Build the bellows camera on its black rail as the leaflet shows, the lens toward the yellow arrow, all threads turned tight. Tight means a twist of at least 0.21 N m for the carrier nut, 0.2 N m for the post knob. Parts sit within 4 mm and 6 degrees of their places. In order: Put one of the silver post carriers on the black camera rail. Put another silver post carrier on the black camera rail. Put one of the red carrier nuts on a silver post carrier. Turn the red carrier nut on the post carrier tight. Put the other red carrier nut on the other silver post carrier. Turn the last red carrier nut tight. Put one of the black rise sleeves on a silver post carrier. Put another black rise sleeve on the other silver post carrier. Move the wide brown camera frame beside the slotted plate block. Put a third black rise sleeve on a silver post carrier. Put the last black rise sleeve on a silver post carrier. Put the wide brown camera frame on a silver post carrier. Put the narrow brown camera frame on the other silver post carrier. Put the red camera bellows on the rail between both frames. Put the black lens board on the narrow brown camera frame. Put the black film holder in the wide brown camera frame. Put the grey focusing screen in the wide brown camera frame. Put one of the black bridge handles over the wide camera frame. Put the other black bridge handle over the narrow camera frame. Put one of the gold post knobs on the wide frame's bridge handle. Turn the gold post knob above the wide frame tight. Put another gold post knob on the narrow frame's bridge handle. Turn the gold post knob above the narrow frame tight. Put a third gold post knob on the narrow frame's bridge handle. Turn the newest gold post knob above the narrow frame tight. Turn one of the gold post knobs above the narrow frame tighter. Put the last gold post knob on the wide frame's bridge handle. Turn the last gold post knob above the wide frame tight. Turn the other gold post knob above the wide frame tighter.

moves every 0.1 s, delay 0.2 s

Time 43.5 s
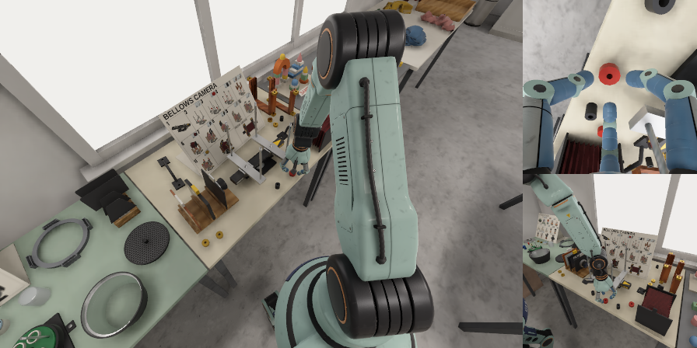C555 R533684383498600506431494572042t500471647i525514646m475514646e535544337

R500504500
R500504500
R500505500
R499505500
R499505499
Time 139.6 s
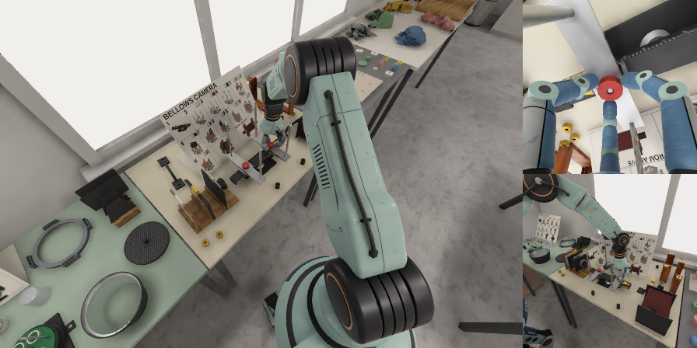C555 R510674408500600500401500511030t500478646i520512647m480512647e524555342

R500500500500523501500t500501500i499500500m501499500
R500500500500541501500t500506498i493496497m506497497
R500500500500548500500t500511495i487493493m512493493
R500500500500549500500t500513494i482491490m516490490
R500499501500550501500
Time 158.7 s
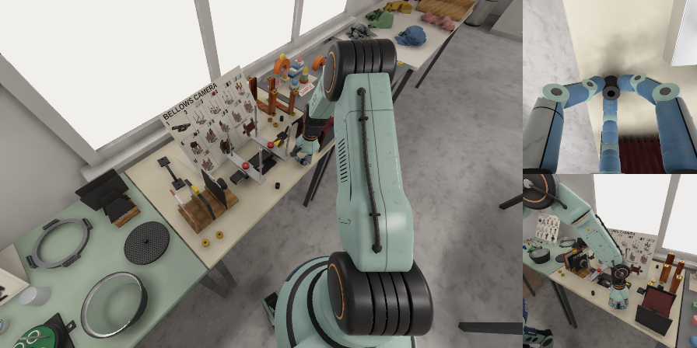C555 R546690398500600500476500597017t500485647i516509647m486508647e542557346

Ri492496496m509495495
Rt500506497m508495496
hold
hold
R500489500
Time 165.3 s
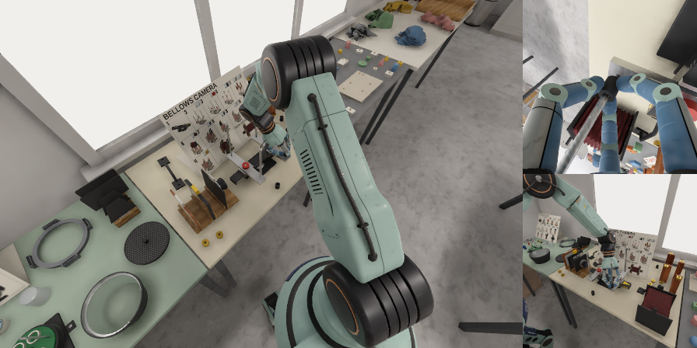C555 R525672394550587499458525587016t500484647i515509645m487507647e514553338

hold
hold
Rt500504498i498497499m504498498
Rt500501500i499500500m500500501
Rt500498500i502501500m498501500
Rt500496500i504502500m496502500
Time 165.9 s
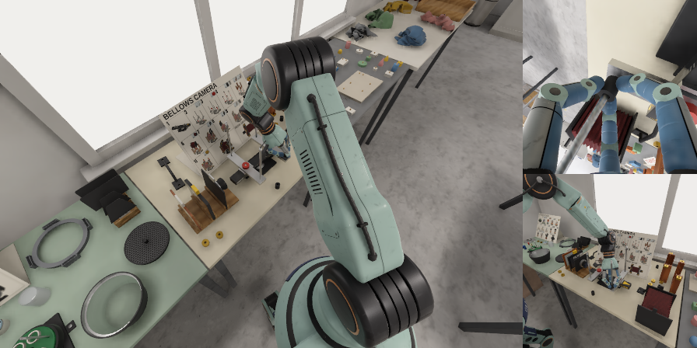C555 R525673394550587499458525587016t500484647i515508645m487507647e514554338

Rt500492499i508504500m492505499
Ri507504501
Rt500496500i503502501m496503500
hold
Ri500500501
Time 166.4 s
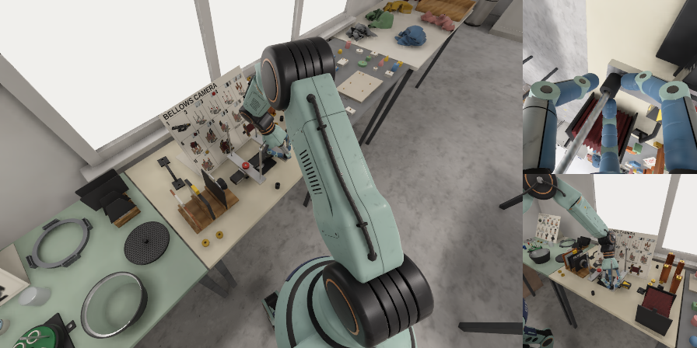C555 R525673394550587499458525587032t500476646i521512645m480511646e514554338

R500499500
hold
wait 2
R494490500t500501500i499500500m501500500
R488479500
R488473500
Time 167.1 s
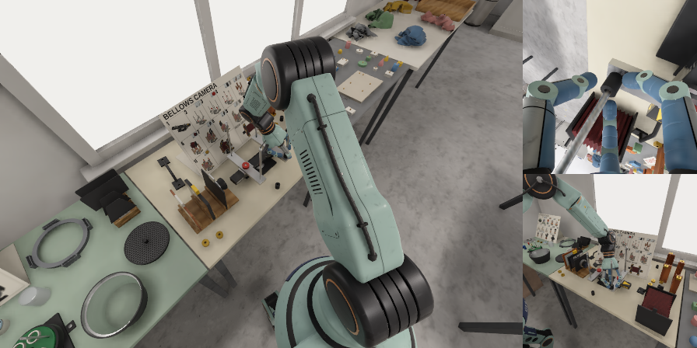C555 R525672394550587499458525587034t500475647i522512647m478512647e514553338

R492470500
R496456500
R499442500
R500436500
R500437499499501500500
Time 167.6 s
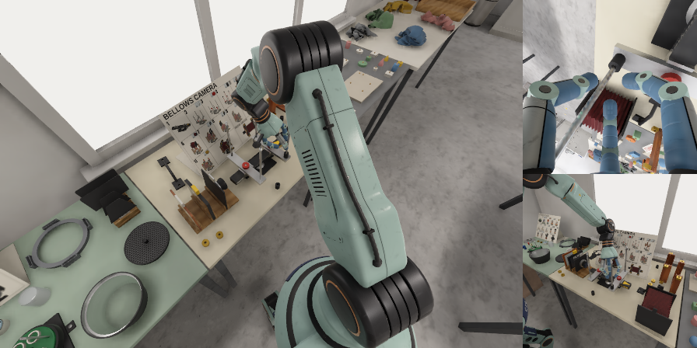C555 R520652394550587499458525587033t500476647i521512646m479512647e515541330

R500452495499503502500
R500470491500505505500
R500483489500507506500
R500492486500509507500
R499503481501511511500
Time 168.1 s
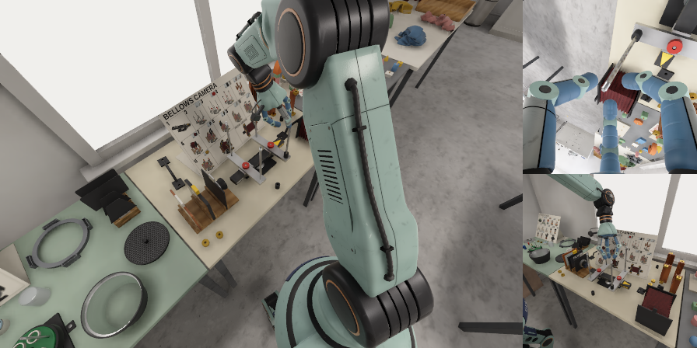C555 R519627391545589497461522589032t500476647i521512646m479512647e520529320

R498512476502513514500
R499529472503516515500
R498545470504517516500
R498555470505516516500
R498557473506515514500
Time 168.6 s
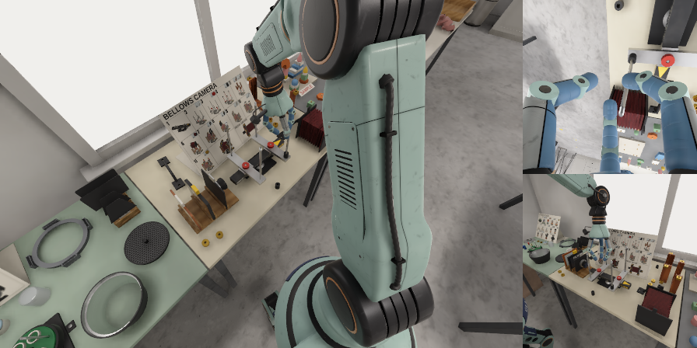C555 R518632381525597493478513597032t500476647i521512646m479512647e525524315

R499561480505512511500
R499562487504507507500
R499556493502503504500
R500547497501501502500
R500535498501501501500
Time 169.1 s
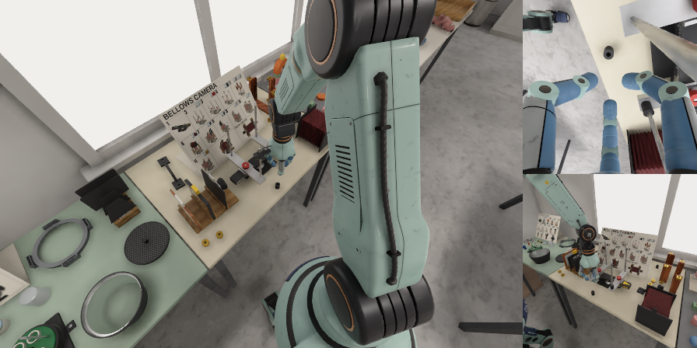C555 R516665368502600498500502600032t500476647i521512646m479512647e526529322

R500523499
R500511499
hold
hold
hold
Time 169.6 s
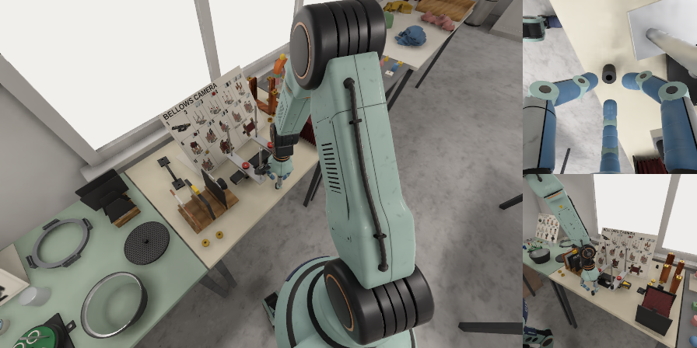C555 R516681367500600499502501600032t500476647i521512646m479512647e524539331

R500506500
R500511500
R500515500
R500516500
R500513500
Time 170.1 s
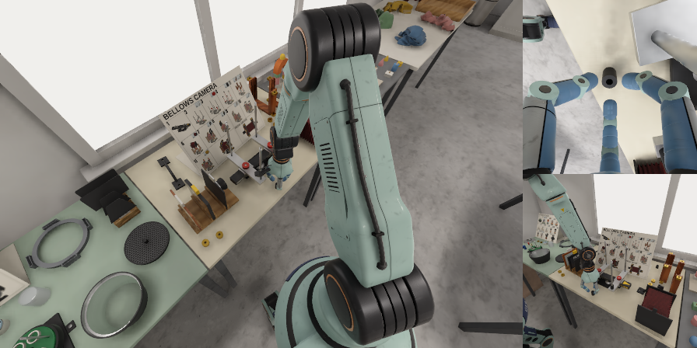C555 R516685367500600499502501600032t500476647i521512646m479512647e524541332

R500509500
hold
hold
hold
hold
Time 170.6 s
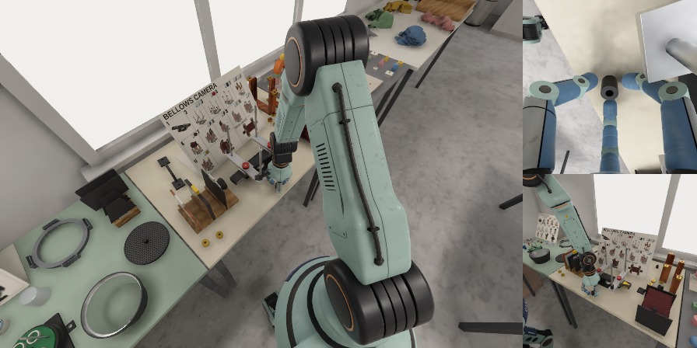C555 R516690367500600499502501600032t500476647i521512646m479512647e523545336

Rt500505500i496497500m504497500
hold
Rt500505500i496497500m504497500
Rt500505500i496497500m505497500
Rt500505500i496498500m505497500
Rt500505500i495498500m505497500
Rt500501500i499500500m503499500
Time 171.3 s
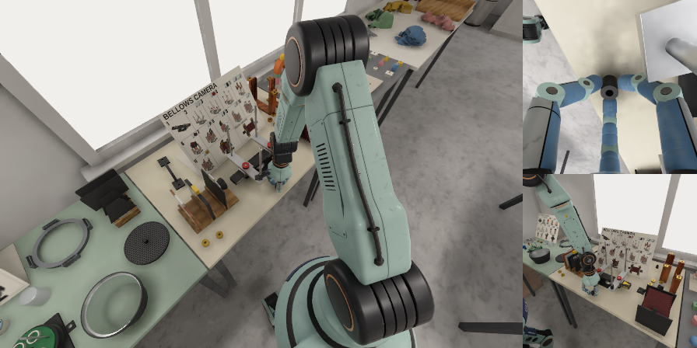C555 R517690367500600499502501600021t500482647i516509647m484509647e523545336

Rt500503498i495497497m505497497
Rt500507497i491494495m509495495
Rt500507497
hold
Rt500506497
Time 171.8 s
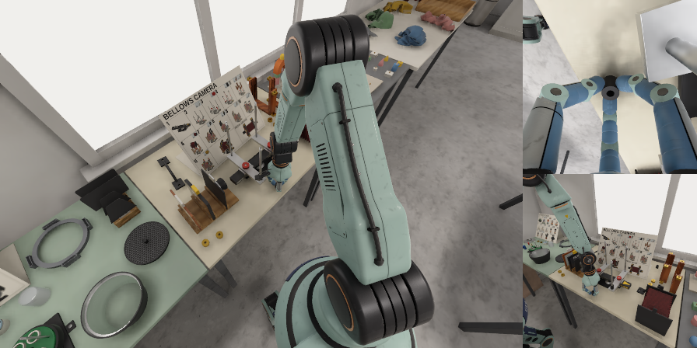C555 R517690366500600499502501600015t500485647i514508647m487507647e523545336

hold
hold
R501492499
R502482498
R503471497
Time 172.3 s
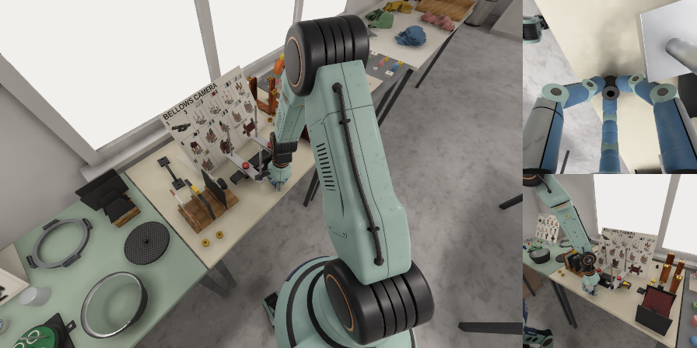C555 R517690367500600499502501600015t500485646i514508647m487507647e523545336

R503462496
R500451498500499500500
R498444499
R497442500500499500500
R497442500499498500500
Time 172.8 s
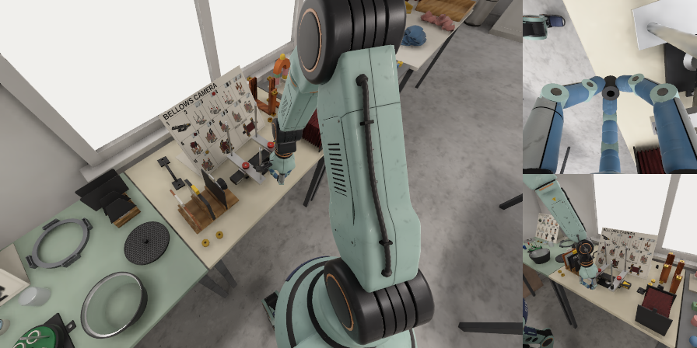C555 R517672365500600500501500600015t500485646i514508647m487507647e526532325

R496442500499498500500
R493442501499498500500
R486444501499495499500
R479449501500491499500
R474461502500489500500
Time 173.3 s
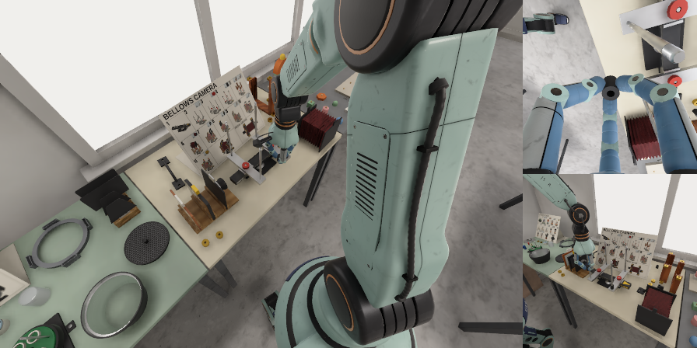C555 R515640366499600500498500600015t500485646i514508647m487507647e531516304

R471473502499488500500
R475485502499490500500
R481492501499493500500
R490496501500496501500
hold
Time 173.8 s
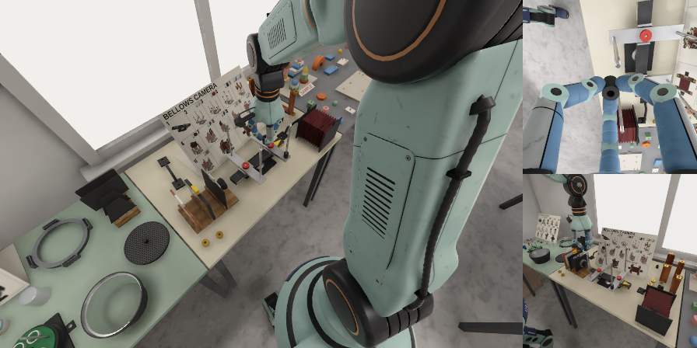C555 R502620366501600500479500598015t500485646i514508647m487507647e530513296

hold
hold
hold
R500502499
R500505499
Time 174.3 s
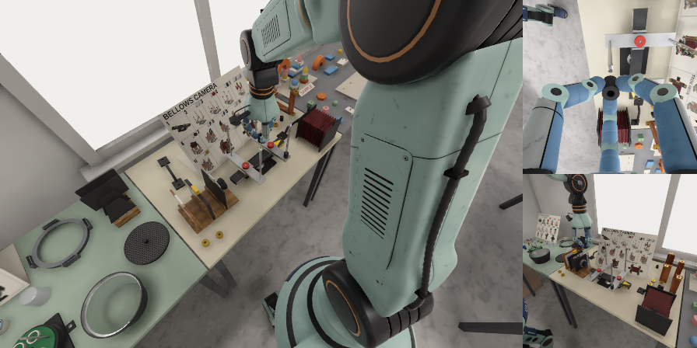C555 R499619367500600500476500597015t500485646i514508647m487507647e529513296

R499506500
R499505500
R499505500
R500505500
R500505500
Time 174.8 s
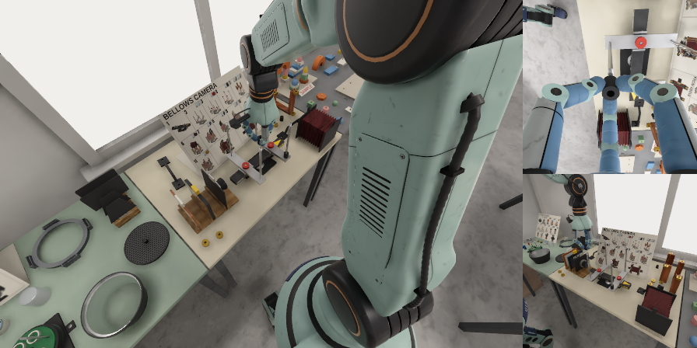C555 R499622366500600500476500597015t500485646i514508647m487507647e528514297

R500505499
R499505499
R499505500
R500505500
R500505500
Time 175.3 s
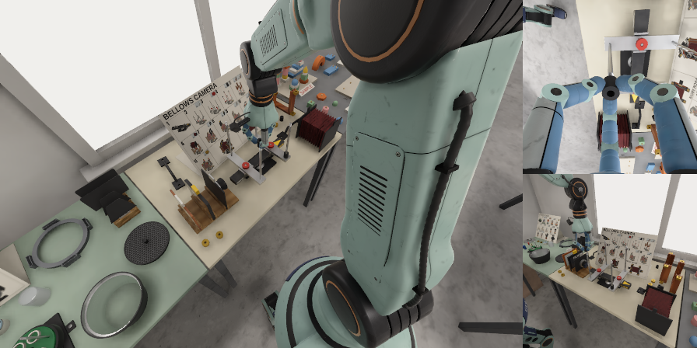C555 R499625366500600500476500597015t500485646i514508647m487507647e528514298

R500505500
R500505500
R500505500
R500504500
R500502500
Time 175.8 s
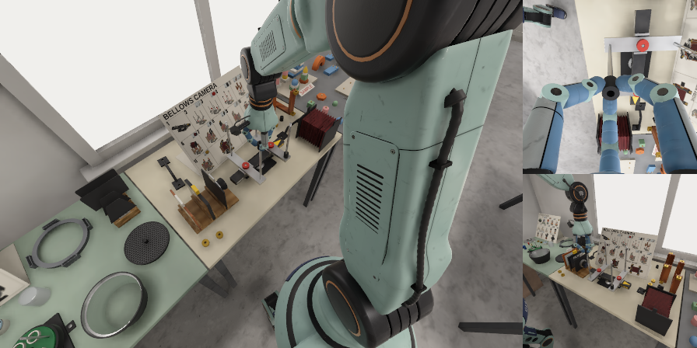C555 R499628366500600500476500597015t500485646i514508647m487507647e527515299

R500501500
hold
hold
R500506500
R500513500499500498500
R498517500497500492500
